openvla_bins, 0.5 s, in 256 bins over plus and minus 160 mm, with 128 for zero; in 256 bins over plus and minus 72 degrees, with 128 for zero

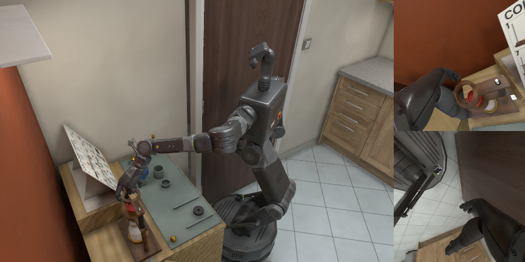R 357 155 2046, 90 39 18, -32 34 88, 96, tips 15 -12 123, 21 106 124, 4 106 125, -13 107 122, -28 104 102. L -282 258 1235, 0 79 61, 72 -42 55, 86, tips 15 3 125, 24 -98 126, 6 -98 126, -10 -43 57, -22 -41 51. Base. Camera 2055, 0 -80 -59

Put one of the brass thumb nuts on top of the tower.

128 128 128 128 128 128 255 128 128 128 128 128 128 128 128 128 128 128 128 128 128 128 141 79 161 128 140 137 192 128 118 128 128 136 128 128 138 128 128 130 134 127 129 133 128 128 128
